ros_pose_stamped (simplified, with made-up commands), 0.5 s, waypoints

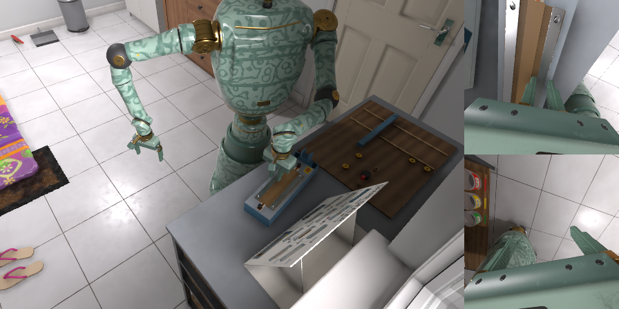R 103 -523 682, 0 0 -100, -56 -83 0, 110. L 498 -59 878, 1 -1 -100, -81 -59 0, 21. Base. Camera 1175 -427 1798, -65 19 -73, 24 97 3
right_pose: {position: {x: 0.1026, y: -0.5233, z: 0.6820}, orientation: {x: 0.956, y: -0.293, z: 0.001, w: 0.000}}
right_gripper: {position: 0.1100}
left_pose: {position: {x: 0.4976, y: -0.0591, z: 0.8779}, orientation: {x: 0.890, y: -0.455, z: 0.008, w: 0.002}}
left_gripper: {position: 0.0212}
base: {forward: 0.0000, left: 0.0000, turn_left: 0.000}

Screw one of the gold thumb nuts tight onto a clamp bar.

right_pose: {position: {x: 0.1024, y: -0.5232, z: 0.6822}, orientation: {x: 0.956, y: -0.293, z: 0.002, w: 0.000}}
left_pose: {position: {x: 0.4914, y: 0.0155, z: 0.9063}, orientation: {x: 0.946, y: -0.324, z: 0.005, w: 0.001}}
base: {forward: -0.0001, left: 0.0002, turn_left: 0.000}
